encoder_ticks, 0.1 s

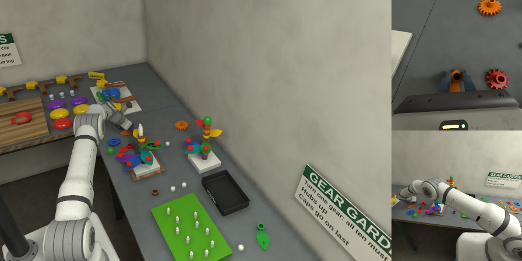R joints -62 73 48 -43 42 -100, 534 667 23, 58 11 -81, 18 -98 0, 28. Torso joints 516. Base. Camera 65 -543 1037, 46 63 -62, 83 -56 4
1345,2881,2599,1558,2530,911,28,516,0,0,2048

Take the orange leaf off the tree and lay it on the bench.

1346,2881,2600,1558,2530,911,46,516,0,0,2048
